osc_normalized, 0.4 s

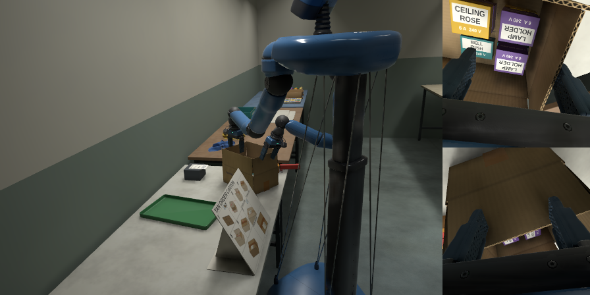R 382 0 210, 34 19 -92, 1 98 21, 76. L 623 30 214, 1 0 -100, 100 1 1, 94. Base. Camera -904 1242 850, 77 -56 -30, -60 -80 -7

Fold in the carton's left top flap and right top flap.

[0.041, 0.000, 0.003, -0.011, -0.021, -0.031, -0.62, -0.038, 0.000, -0.002, 0.000, 0.000, 0.000, -0.99, 0.000, 0.000, 0.000]
